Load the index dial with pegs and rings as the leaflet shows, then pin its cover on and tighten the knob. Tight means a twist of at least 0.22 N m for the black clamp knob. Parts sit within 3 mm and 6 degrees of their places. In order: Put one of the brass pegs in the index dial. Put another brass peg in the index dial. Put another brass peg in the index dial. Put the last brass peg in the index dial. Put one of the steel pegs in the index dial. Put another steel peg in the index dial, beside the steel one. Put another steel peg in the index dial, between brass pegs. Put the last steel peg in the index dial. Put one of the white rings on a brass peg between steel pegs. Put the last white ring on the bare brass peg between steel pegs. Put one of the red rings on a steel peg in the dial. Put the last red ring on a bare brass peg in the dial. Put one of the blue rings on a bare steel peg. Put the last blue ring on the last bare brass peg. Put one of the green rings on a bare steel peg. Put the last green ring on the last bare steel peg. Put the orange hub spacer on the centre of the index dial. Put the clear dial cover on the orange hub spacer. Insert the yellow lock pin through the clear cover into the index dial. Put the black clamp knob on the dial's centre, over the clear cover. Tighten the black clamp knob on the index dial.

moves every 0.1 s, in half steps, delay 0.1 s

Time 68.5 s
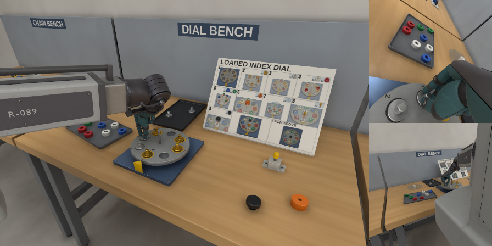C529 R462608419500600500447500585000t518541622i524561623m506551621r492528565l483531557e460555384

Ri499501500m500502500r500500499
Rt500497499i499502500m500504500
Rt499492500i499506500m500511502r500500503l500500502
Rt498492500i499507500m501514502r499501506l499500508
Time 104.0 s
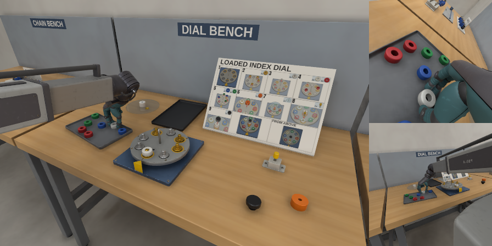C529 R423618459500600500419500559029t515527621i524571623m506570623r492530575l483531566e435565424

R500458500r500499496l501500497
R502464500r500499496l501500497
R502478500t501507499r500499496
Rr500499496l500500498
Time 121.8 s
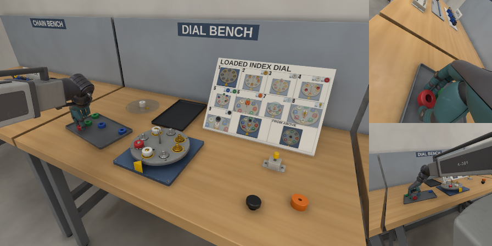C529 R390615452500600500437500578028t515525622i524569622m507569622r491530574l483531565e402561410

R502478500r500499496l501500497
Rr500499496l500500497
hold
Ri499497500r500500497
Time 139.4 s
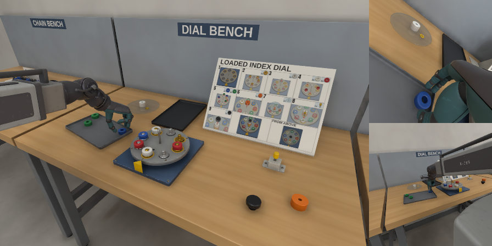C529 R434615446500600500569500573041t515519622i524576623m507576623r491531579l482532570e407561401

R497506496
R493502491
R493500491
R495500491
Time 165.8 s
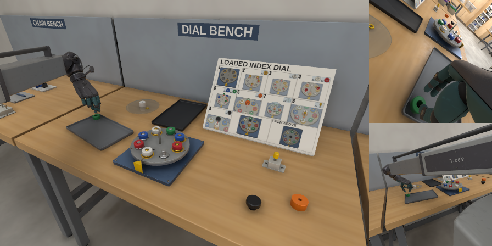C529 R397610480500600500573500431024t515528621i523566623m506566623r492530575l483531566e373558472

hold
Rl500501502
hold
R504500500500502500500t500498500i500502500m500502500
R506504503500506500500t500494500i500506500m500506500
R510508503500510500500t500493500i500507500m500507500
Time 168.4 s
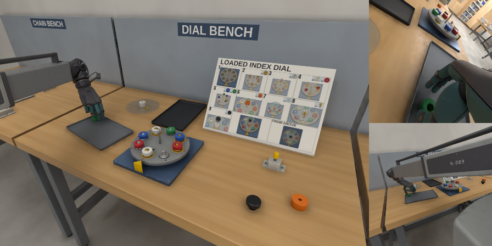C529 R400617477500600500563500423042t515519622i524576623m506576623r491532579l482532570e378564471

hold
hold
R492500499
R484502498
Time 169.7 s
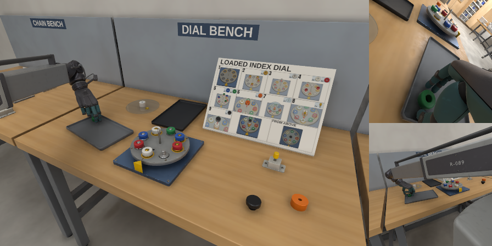C529 R397619476500600500563500423042t515519622i524576623m506576623r491532579l482532570e374566470

Rt500504500m500495500
Rt500501500i500498500m500499500
Rt500504499i500497499m500498499r500499498
R502496500t500507498i499495499m500496499r501499496l501500497
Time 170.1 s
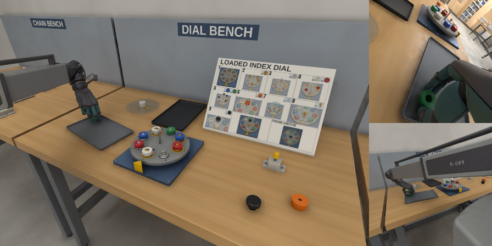C529 R397619476500600500563500423031t515524622i524569623m506570623r491532579l482532570e374565470

R502482500t500506499i499494499m500497499l502499496
R502464500r500499496
R502458500t501505499r500499496l501499496
R502462498r500499496
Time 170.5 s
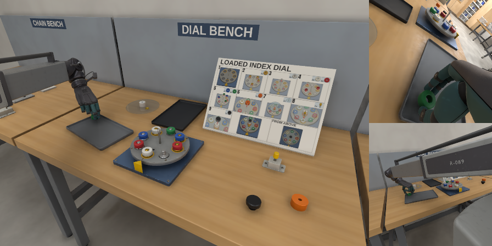C529 R397615476500600500563500423029t515524622i523568623m506569622r492531575l483531566e374562470

R502478498r500499496l501500497
Rr500499496
hold
Rr500499496l500501498
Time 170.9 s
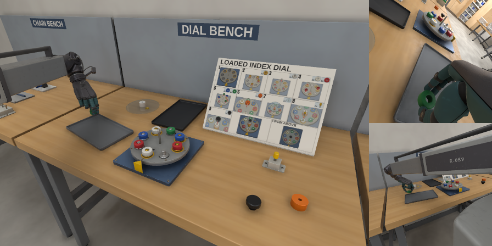C529 R397610476500600500563500423029t515524622i523567623m506569622r492530572l483530563e374558470

R502498498
R507486495
R518474484
R541472463t501506499r500501498
R561478443
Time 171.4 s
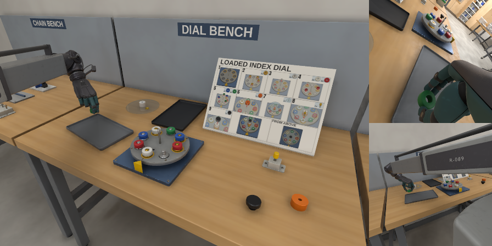C529 R398607475500600500563500423029t515524622i523567623m506569622r492529568l483531560e376555469

R573484432
R577486429
R577486427
R577488427
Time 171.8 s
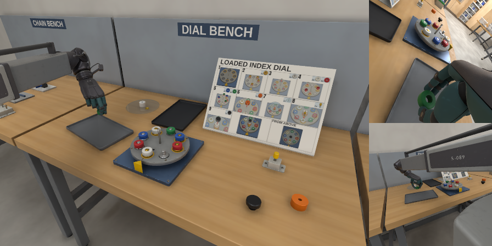C529 R413603461500600500563500423029t515524622i523568623m506569622r492529567l483531559e388552455

R577490427t501505499l501500502
R577492427m500499500
R577492427500498500500i500496500r499500500
R579492427500496500500l500500502
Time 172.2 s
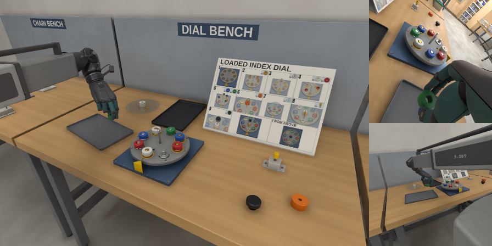C529 R429601445500600500563500423029t515524622i523568623m506569622r492530568l483531560e402549440

R580494425498494500500t500504499
R578494425498494498500t500503499m500499500r500500501l500500503
R577494427500492498500t500502499i500497499m499500500l501500504
R577494427500490498500t501501500i500498499r500500502
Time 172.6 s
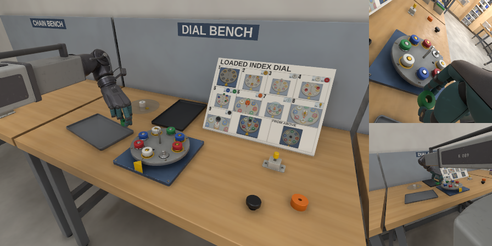C529 R446599428499600500566501425029t515524622i524567623m506569623r492529569l483531561e415548424

R577496429500488500500r500501502l500500504
R579496427498488500500t501503500m501500500r500501502
R579498427498486498500t501508498i499497499m501498499r500500499l500501502
R577500429500486498500t501509498i499496500r500499496l501500498
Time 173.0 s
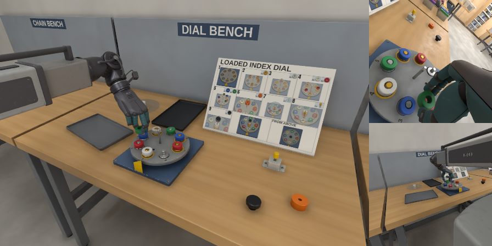C529 R461598414499600501572501430030t515523622i524567623m505569623r492530573l483531564e428547408

R573502430500486498500m500497499l501500497
R568504436500486498500i499494499r500499496l501500496
R548512455500490498500t501505499m500498500r500499496
R527520477498494498500t500504499i500496499m500499500r500500497l501500499
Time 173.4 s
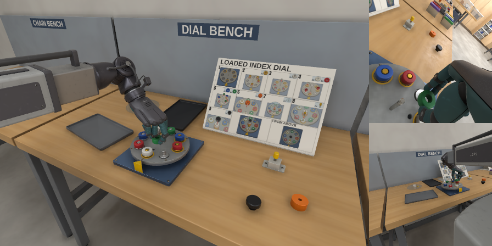C529 R477598399499600500579501438028t515525622i524568623m506569622r492529570l483531562e439547392

R511516493t500503499r500500499l501500501
Rr499501501l501500503
hold
Rt501506499
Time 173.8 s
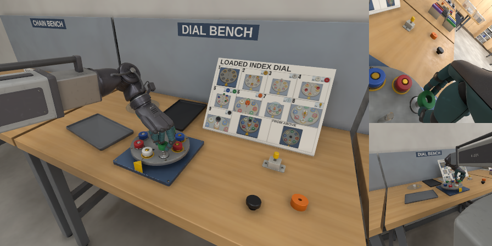C529 R482601394500600500581500442029t515524622i524567623m506569623r492529569l483531561e441550389

Rr500500499
Rt501507499i499496500m500498500r500500498l501500500
Rr500500497
R500502502t501505499i499495499m500498499
Rt501503499i499496499r500500498
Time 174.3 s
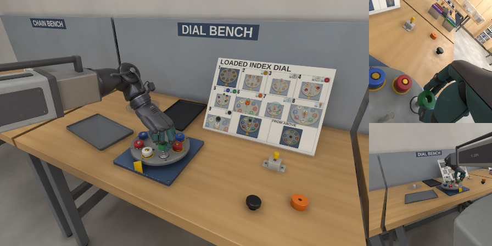C529 R482601394500600500581500442028t515525622i524568624m506569623r492530570l483531562e441550389

Rm500499499r499500500l500501502
Rt501502500i499497500r500500502l500501503
Rt501504499l500501504
R502502500t501506499i500496499l501500502
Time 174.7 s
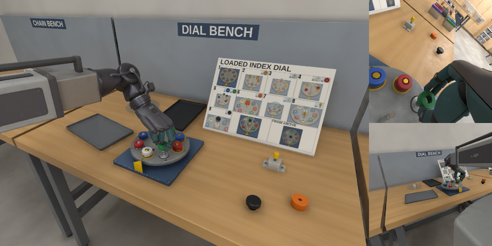C529 R482601394500600500581500442029t516523622i524567623m506568622r492530570l482531563e440550390

R504504498t500505499i500497499r500500499
R504508498t500503499
R502514500r499500500
R500518500t501506499i499496500r499500499
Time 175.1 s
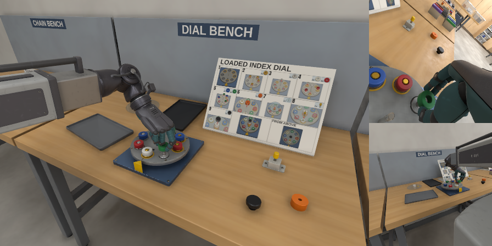C529 R482602394500600500581500441029t515524622i524567623m506569622r492530572l483531564e441551389

R500518500t501508499m500498500r500500497l501500499
R502518500t501509498i499495499r500499496l501500498
R502518502t501506499r500499496l501500498
R502514502t500504499r500500497
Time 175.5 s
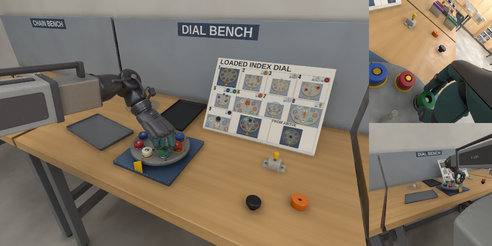C529 R482606394500600500581500442028t516525622i524567623m506569623r492530570l483531563e441554389

Rt500503500i500496500m500499500r500500499l501500501
Ri500497500r500501501l501500503
R500500500t500503500r499501503l500501504
Rr499501503l500501504
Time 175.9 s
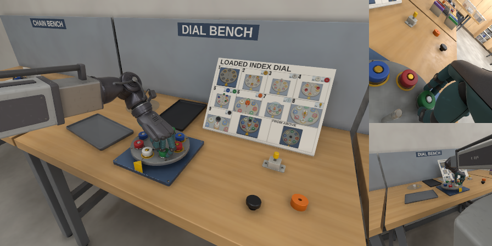C529 R482608394500600500581500441029t515524622i524567623m506568623r492529570l483531562e441555389

Rt500501500i500499500m500499500r500499500l500500501
Rt500501500i500501500m500501500r501499498l501500498
R502500500t501500500
Rt500499500i500501500r500500498l501500498
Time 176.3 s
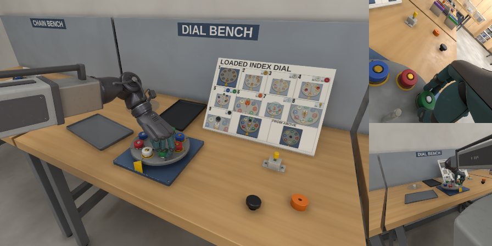C529 R482608394500600500581500441030t515523623i524567623m506569623r492529572l482531564e441555389

Ri500501500m500501500
Rt500498500i500502500m500502500
Rt500495500i500506500m500505500l500500501
Rt500496500i500507500m500505500r500501503l500500504
Rt500499499r499500504l500500505
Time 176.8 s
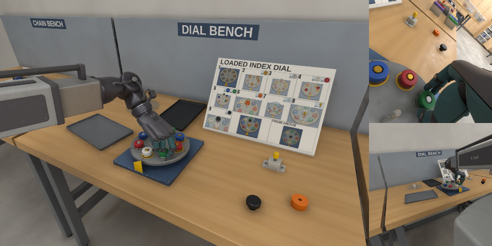C529 R482608394500600500581500442035t515520623i524571624m507572623r492529570l483531562e441555389

Ri499502499r499500504l500500505
Rr499501503
R500494502t500501500r500501503l500501502
R502474500r500501502l500501502
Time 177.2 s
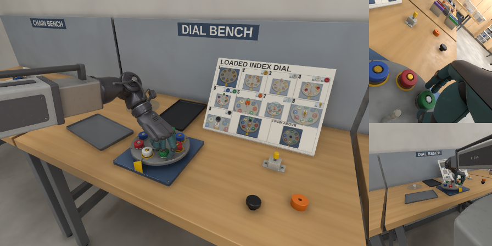C529 R482608394500600500581500442041t515519622i524575623m507575623r491530575l482531567e441555389

R508458497500498500500t500498500i500502500m500502500l500501502
R534460484500492500500t500496500i500504500m500504500l500501502
R562472471500484500500m500504500l500501502
R583484462500480500500
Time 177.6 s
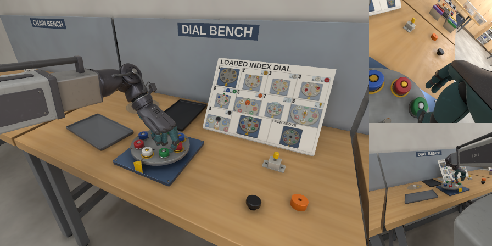C529 R484601393500600500582500443042t515519622i523576623m507576623r491531578l482531569e443549387

R592492459500478500500
R596498455500476500500
R596502455500476498500
R596506455500478498500
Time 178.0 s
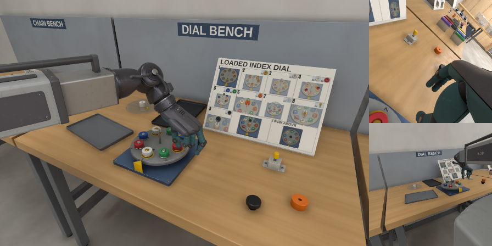C529 R504598384499600500591501458048t515516622i523579623m507579623r491531578l482532570e458547377

R596508455500478498500
R596508453500476498500
R596510453500476498500
R596512455500476498500
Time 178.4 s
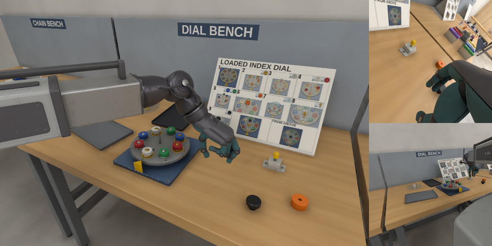C529 R525599374499600500597501475048t515516622i523579623m507579623r491531578l482532570e476548366

R596514457502476498500
R596514455502478498500
R596514455500478498500
R596516455500476498500
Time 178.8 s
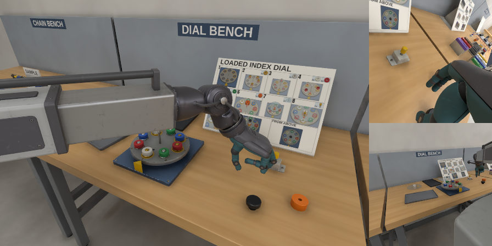C529 R546602364499600500600501492048t515516622i523579623m507579623r491531578l482532570e495550354

R594518457500476498500
R590522458500478498500
R579524463500482498500
R553526476500488498500
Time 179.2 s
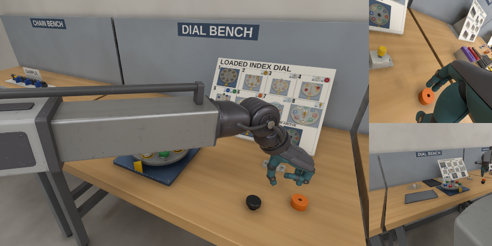C529 R566606354499600500600501510048t515516622i523579623m507579623r491531578l482532570e515554342

R528526487500494498500
R511516495
hold
R500500502
